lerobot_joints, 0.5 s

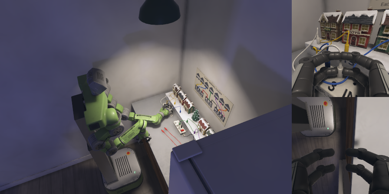R joints -11 -65 77 99 56 -143 67, 292 -157 49, 0 0 -100, 100 0 0, 20, tips 19 -18 131, 18 18 131, -18 19 131, -18 -19 131. L joints -28 12 14 58 75 67 -15, 689 117 64, 86 50 -10, 50 -87 1, 0, tips 19 5 129, 18 -4 129, -18 -11 129, -18 11 129. Torso joints 689. Base. Camera 78 -1041 1532, 21 67 -71, 93 -36 -7
{"right_j1.pos": -11.0, "right_j2.pos": -65.1, "right_j3.pos": 76.6, "right_j4.pos": 99.2, "right_j5.pos": 56.1, "right_j6.pos": -143.1, "right_j7.pos": 67.4, "right_grip.pos": 16, "right_thumb_x.pos": 18.8, "right_thumb_y.pos": -18.2, "right_thumb_z.pos": 130.8, "right_index_x.pos": 18.4, "right_index_y.pos": 18.2, "right_index_z.pos": 130.8, "right_middle_x.pos": -18.4, "right_middle_y.pos": 18.6, "right_middle_z.pos": 130.9, "right_ring_x.pos": -18.4, "right_ring_y.pos": -18.9, "right_ring_z.pos": 130.6, "left_j1.pos": -27.7, "left_j2.pos": 12.3, "left_j3.pos": 14.0, "left_j4.pos": 58.2, "left_j5.pos": 74.9, "left_j6.pos": 67.4, "left_j7.pos": -15.1, "left_grip.pos": 0, "left_thumb_x.pos": 18.7, "left_thumb_y.pos": 5.1, "left_thumb_z.pos": 129.1, "left_index_x.pos": 18.4, "left_index_y.pos": -4.3, "left_index_z.pos": 129.1, "left_middle_x.pos": -18.4, "left_middle_y.pos": -11.0, "left_middle_z.pos": 129.4, "left_ring_x.pos": -18.4, "left_ring_y.pos": 10.6, "left_ring_z.pos": 129.3, "t1.pos": 688.9, "forward.pos": 0.0, "left.pos": 0.0, "turn_left.pos": 0.0}

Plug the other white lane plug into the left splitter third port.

{"right_j1.pos": -11.0, "right_j2.pos": -65.1, "right_j3.pos": 76.5, "right_j4.pos": 99.2, "right_j5.pos": 56.1, "right_j6.pos": -143.1, "right_j7.pos": 67.4, "right_grip.pos": 16, "right_thumb_x.pos": 18.8, "right_thumb_y.pos": -18.2, "right_thumb_z.pos": 130.8, "right_index_x.pos": 18.4, "right_index_y.pos": 18.1, "right_index_z.pos": 130.9, "right_middle_x.pos": -18.4, "right_middle_y.pos": 19.2, "right_middle_z.pos": 131.0, "right_ring_x.pos": -18.4, "right_ring_y.pos": -18.7, "right_ring_z.pos": 130.5, "left_j1.pos": -28.2, "left_j2.pos": 11.4, "left_j3.pos": 14.7, "left_j4.pos": 59.1, "left_j5.pos": 75.4, "left_j6.pos": 68.0, "left_j7.pos": -16.4, "left_grip.pos": 17, "left_thumb_x.pos": 18.9, "left_thumb_y.pos": 19.8, "left_thumb_z.pos": 130.7, "left_index_x.pos": 18.4, "left_index_y.pos": -20.3, "left_index_z.pos": 130.2, "left_middle_x.pos": -18.4, "left_middle_y.pos": -19.2, "left_middle_z.pos": 130.5, "left_ring_x.pos": -18.4, "left_ring_y.pos": 19.5, "left_ring_z.pos": 130.4, "t1.pos": 689.0, "forward.pos": -0.1, "left.pos": 0.0, "turn_left.pos": 0.0}
